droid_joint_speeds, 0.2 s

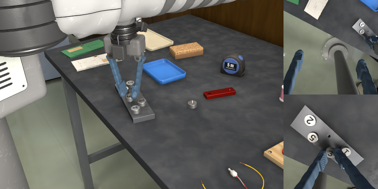R joints 88 21 -107 112 107 -88 98, 408 -24 848, 0 0 -100, 36 -93 0, 17. L joints 95 50 -71 129 -122 133 -147, 371 189 1094, 0 0 -100, 0 -100 0, 124. Camera -122 -567 1288, 63 59 -51, 66 -75 -6

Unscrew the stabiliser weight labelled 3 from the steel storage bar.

[0.01, -0.02, -0.06, -0.01, -0.06, 0.07, 0.37, 0.86, 0.00, 0.00, 0.00, 0.00, 0.00, 0.00, 0.00, 0.00]
